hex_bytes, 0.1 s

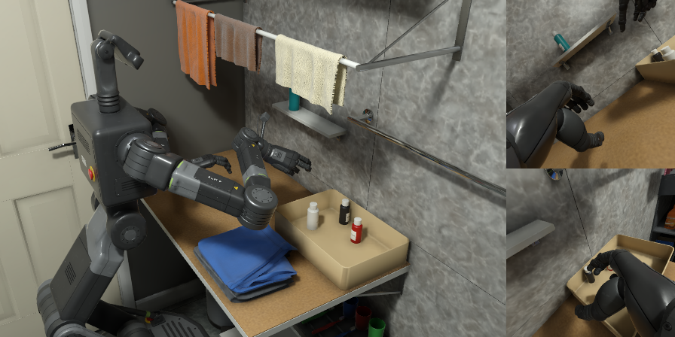R 144 761 1487, 43 65 62, 82 0 -57, 66, tips 15 6 124, 24 87 126, 6 87 125, -10 40 66, -21 39 60. L -124 880 1615, 62 74 25, -69 67 -27, 50, tips 15 -14 124, 21 -79 125, 4 -80 125, -13 -80 122, -27 -82 109. Base. Camera 1806, 0 46 89, 100 1 0

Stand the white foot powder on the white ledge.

76E8588307F17E08125138008008008008008008008008008008008008008008008048017FD800800800795800800800800800800800800800800800800800800800800800800
